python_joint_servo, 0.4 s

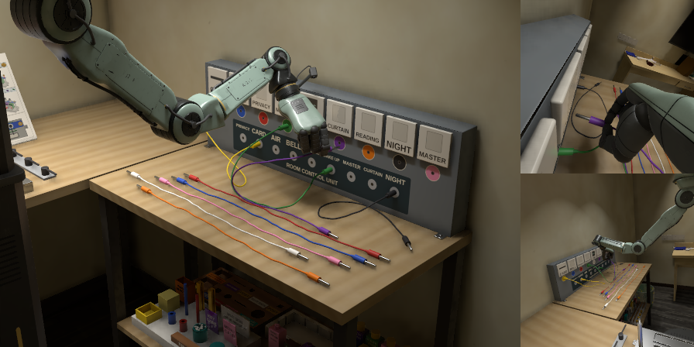R joints -7 40 68 -41 -109 107, 729 -68 941, 23 -8 -97, -33 -94 0, 0, tips 22 45 129, 25 64 131, 8 54 76, -14 52 67. Torso joints 666. Camera -502 -1263 1620, 60 70 -39, 76 -66 0
arm.servo_j([-0.115, 0.690, 1.191, -0.719, -1.899, 1.867])
arm.gripper.move(0.000)
arm.move_thumb(0.022, 0.045, 0.129)
arm.move_index(0.025, 0.064, 0.131)
arm.move_middle(0.008, 0.054, 0.076)
arm.move_ring(-0.014, 0.052, 0.067)
torso.move(0.666)

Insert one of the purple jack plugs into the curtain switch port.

arm.servo_j([-0.105, 0.633, 1.292, -0.705, -1.770, 1.655])
arm.move_thumb(0.023, 0.052, 0.126)
arm.move_index(0.026, 0.057, 0.127)
arm.move_ring(-0.014, 0.052, 0.068)
